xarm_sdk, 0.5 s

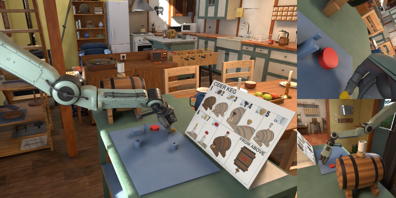R 836 -72 20, 35 -21 -91, 51 86 -1, 4, tips 22 39 128, 25 70 131, 8 54 76, -14 52 68. Camera 316 -917 569, 40 84 -36, 90 -43 -1
arm.set_servo_cartesian([836.2, -72.1, 19.6, -179.7, 24.1, 149.4])
arm.set_gripper_position(28)
arm.move_thumb(22.3, 38.8, 128.3)
arm.move_index(24.7, 69.9, 130.8)
arm.move_middle(7.8, 53.5, 76.4)
arm.move_ring(-14.2, 52.1, 67.6)

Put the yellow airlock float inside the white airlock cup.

arm.set_servo_cartesian([835.6, -72.1, 50.3, -179.7, 24.1, 149.3])
arm.set_gripper_position(0)
arm.move_thumb(22.5, 43.0, 127.0)
arm.move_index(25.3, 65.4, 129.1)
arm.move_middle(7.9, 53.5, 76.3)
arm.move_ring(-14.2, 52.2, 67.6)
